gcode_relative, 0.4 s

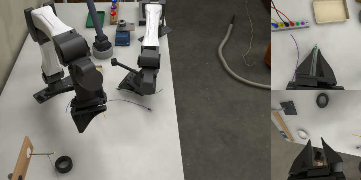R 455 -396 1000, 37 -9 -93, -76 55 -35, 34. L 260 -95 832, -47 -24 -85, -48 88 1, 13. Camera 974 -610 1701, -54 45 -72, 66 76 -2

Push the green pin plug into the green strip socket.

T2 G91 G1 X-3.4 Y-0.8 Z-9.2 A-0.7 B1.2 C0.3 S20.4
